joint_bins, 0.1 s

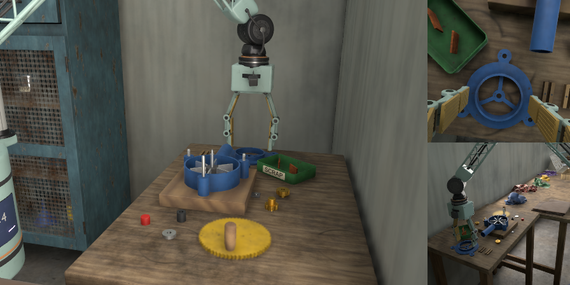R joints -31 42 97 -1 42 121, 727 408 51, -1 -1 -100, -100 0 1, 112. Torso joints 30. Base. Camera 877 -734 407, -22 93 -30, 97 23 1

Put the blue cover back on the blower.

128 128 128 128 128 128 162 128 128 128 128
